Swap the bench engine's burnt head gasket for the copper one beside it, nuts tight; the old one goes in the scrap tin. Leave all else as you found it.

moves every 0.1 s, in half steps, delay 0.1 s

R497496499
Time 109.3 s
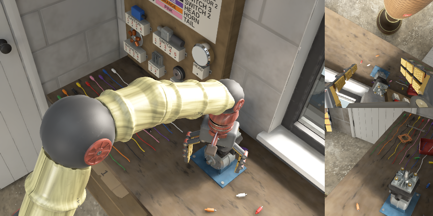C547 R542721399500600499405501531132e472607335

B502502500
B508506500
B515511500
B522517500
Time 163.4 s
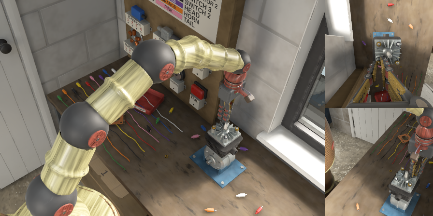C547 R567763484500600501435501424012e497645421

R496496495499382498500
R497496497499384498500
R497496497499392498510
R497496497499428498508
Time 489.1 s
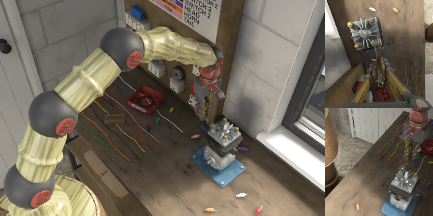C547 R546764488500600500414500448014e479641429

R526488514506516492500
R526488514506518492500
R528488514506518492500
R528488514506518492500
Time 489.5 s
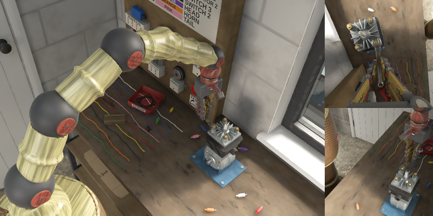C547 R547764489500600500411500455014e480642429

R528486514506516492500
R528486514506516492500
R530486513506518492500
R529486511506518492500
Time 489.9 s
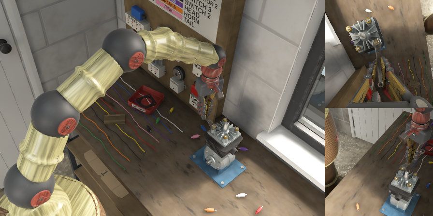C547 R548764489500600499408500462014e481643430

R531488510506518492500
R534488512506518492500
R534488512505516490500
R529488509505512490500
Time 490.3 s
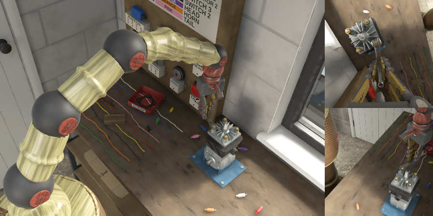C547 R550764490500600499405500470014e482644430

R526488508505510490500
R526488508506510492500
R528488507506510492500
R528488507506510492500
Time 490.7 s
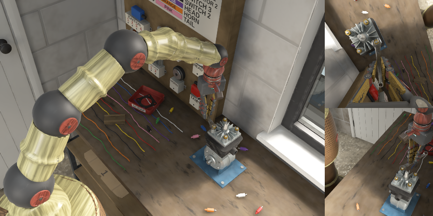C547 R550764490501600499404500473014e482644430

hold
hold
R521488505504504492500
R514490504504500494500
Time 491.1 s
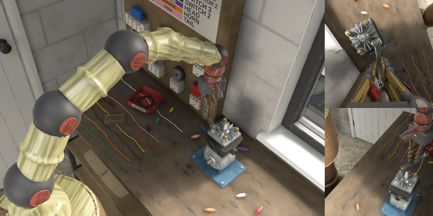C547 R550764490501600499403500474014e482644430

R509490501503498497500
R504492501504498499500
R499494498504496499500
R495496498502494499500
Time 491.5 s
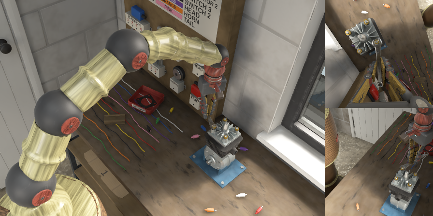C547 R550764490500600500404500473013e482644430

R490496497502492499500
R487494500502490499500
R487494505
R489494510500500500500
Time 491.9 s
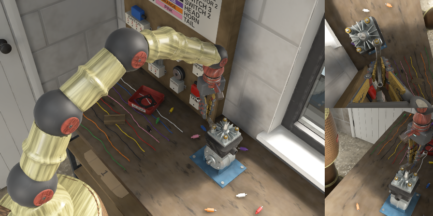C547 R549764491500600501405500467013e480642430

R487496513
R487492511
R493470504
R505448496500506500500
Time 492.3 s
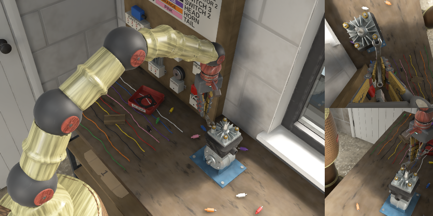C547 R547763493500600500405500468013e479642431

R530448481500538500500
R554462467499572503500
R573472460499592503500
R579474460500598500500
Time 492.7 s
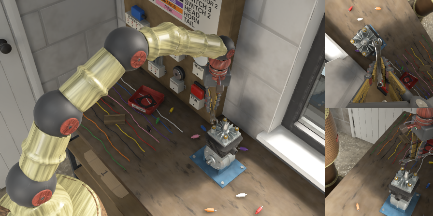C547 R558753487499600500401499514013e483641427

R577476459500600500500
R576478457500602500500
R575486455500602500500
R577490454500602500500
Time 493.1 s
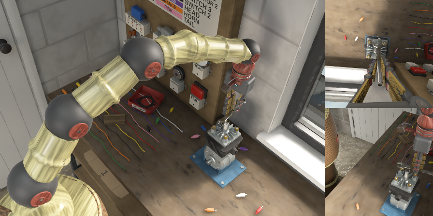C547 R573750479499600501432499573013e490645424

R580502456498602501500
R579510458498600501500
R571524461500596500500
R562530464499590498500
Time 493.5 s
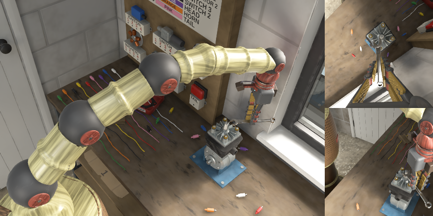C547 R591752469499600500501500600013e501654421

R540532474499564498500
R520532485499534498500
R504532494499514498500
R497530499
